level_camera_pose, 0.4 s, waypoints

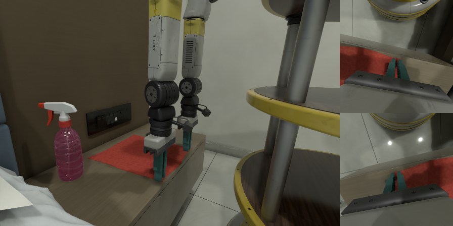R 85 331 669, 0 100 0, -47 0 -88, 10. L -20 331 468, 0 100 0, -47 0 -88, 9. Camera 345, 1 26 97, 100 -4 0
R521583417500600500453500412010 L495583367500600500453500412009

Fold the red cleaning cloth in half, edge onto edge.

R521581417501600500453500412001 L495582368500600500453500412001
